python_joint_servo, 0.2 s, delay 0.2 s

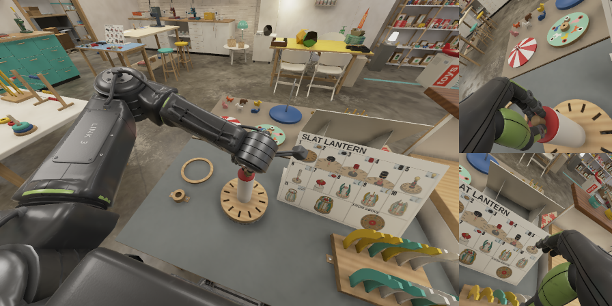R joints -5 101 45 129 92 -93 59, 351 -342 1196, 1 0 -100, 97 -25 1, 96, tips 15 -12 123, 21 106 124, 4 106 125, -13 107 122, -28 104 102. L joints 103 22 -102 124 65 -98 121, 411 58 1014, 1 1 -100, -94 -35 -1, 8, tips 15 -35 124, 24 -56 125, 6 -60 125, -10 -43 56, -22 -42 51. Torso joints 444. Base. Head 17 46. Camera 99 22 1414, 67 21 -72, 30 -96 0
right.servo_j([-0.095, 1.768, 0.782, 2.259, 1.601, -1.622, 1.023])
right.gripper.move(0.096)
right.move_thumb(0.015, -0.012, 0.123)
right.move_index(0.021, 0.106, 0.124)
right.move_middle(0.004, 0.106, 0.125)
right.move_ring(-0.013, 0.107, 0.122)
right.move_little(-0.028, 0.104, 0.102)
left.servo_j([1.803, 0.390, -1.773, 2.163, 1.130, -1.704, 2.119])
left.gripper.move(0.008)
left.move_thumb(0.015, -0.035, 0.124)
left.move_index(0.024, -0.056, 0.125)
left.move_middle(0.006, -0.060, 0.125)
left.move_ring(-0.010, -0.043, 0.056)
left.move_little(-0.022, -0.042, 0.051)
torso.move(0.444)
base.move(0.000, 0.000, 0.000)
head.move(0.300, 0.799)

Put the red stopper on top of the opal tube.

left.servo_j([1.803, 0.386, -1.772, 2.159, 1.134, -1.709, 2.123])
left.gripper.move(0.010)
left.move_thumb(0.015, -0.033, 0.124)
left.move_index(0.024, -0.058, 0.125)
left.move_middle(0.006, -0.062, 0.125)
left.move_ring(-0.010, -0.044, 0.056)
head.move(0.298, 0.799)
